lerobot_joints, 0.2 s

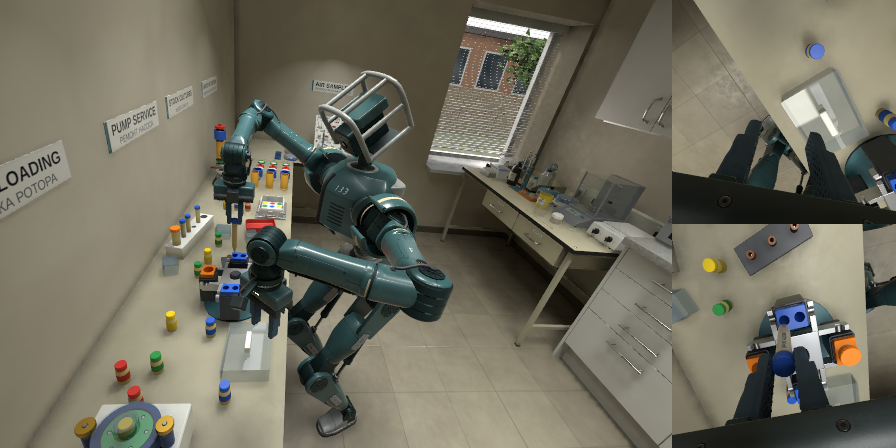R joints 126 21 -112 101 -59 78 -3, 414 -51 258, 1 0 -100, -96 29 -1, 20. L joints 116 71 -108 109 -79 94 -113, 407 350 214, -1 0 -100, 49 -87 0, 44. Torso joints 356. Base. Camera 534 849 762, -41 -78 -48, -91 39 14
{"right_j1.pos": 125.6, "right_j2.pos": 21.1, "right_j3.pos": -111.5, "right_j4.pos": 100.7, "right_j5.pos": -58.9, "right_j6.pos": 78.2, "right_j7.pos": -3.4, "right_grip.pos": 19, "left_j1.pos": 116.3, "left_j2.pos": 71.0, "left_j3.pos": -107.9, "left_j4.pos": 109.2, "left_j5.pos": -79.3, "left_j6.pos": 94.2, "left_j7.pos": -113.3, "left_grip.pos": 40, "t1.pos": 355.8, "forward.pos": 0.0, "left.pos": 0.0, "turn_left.pos": 0.0}

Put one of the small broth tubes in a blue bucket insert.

{"right_j1.pos": 123.6, "right_j2.pos": 21.8, "right_j3.pos": -112.6, "right_j4.pos": 102.2, "right_j5.pos": -60.7, "right_j6.pos": 75.9, "right_j7.pos": -2.9, "right_grip.pos": 15, "left_j1.pos": 116.3, "left_j2.pos": 71.0, "left_j3.pos": -107.9, "left_j4.pos": 109.2, "left_j5.pos": -79.3, "left_j6.pos": 94.2, "left_j7.pos": -113.3, "left_grip.pos": 40, "t1.pos": 355.9, "forward.pos": 0.1, "left.pos": 0.2, "turn_left.pos": 0.0}
